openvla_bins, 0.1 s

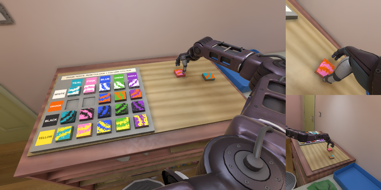R 213 -152 709, 0 65 76, -24 -74 63, 61, tips 13 3 105, 20 76 105, 5 76 105, -8 34 55, -18 33 50. Base. Head -31 50. Camera 1377, 0 -65 -76

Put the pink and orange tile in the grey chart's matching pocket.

128 130 130 128 128 128 191 128 128 128 128 128 128 128 128 128 128 128 128 128 128 128 128 128 128 128 128
